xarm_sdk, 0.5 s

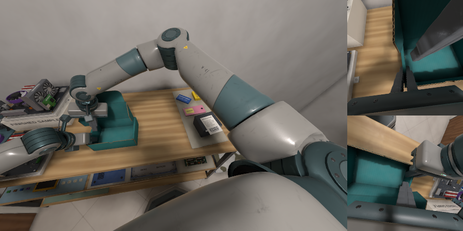R 584 205 111, 13 31 -94, 8 94 32, 0. L 569 246 45, 47 -13 -87, -27 -96 1, 9. Base. Head -24 50. Camera 127 -27 606, 58 -26 -77, -40 -92 0
right.set_servo_cartesian([584.1, 204.9, 111.5, 161.4, 5.3, 173.1])
right.set_gripper_position(0)
left.set_servo_cartesian([569.3, 245.7, 44.6, 179.6, -29.0, -15.3])
left.set_gripper_position(59)
base.move(0.0, 0.0, 0.0)
head.move(-23.8, 50.2)

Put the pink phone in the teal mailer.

right.set_servo_cartesian([526.7, 88.4, 136.1, 161.6, 5.1, 172.7])
left.set_servo_cartesian([547.4, 254.4, 91.4, 179.8, -29.2, -15.4])
left.set_gripper_position(265)
base.move(-0.2, -0.1, 0.0)
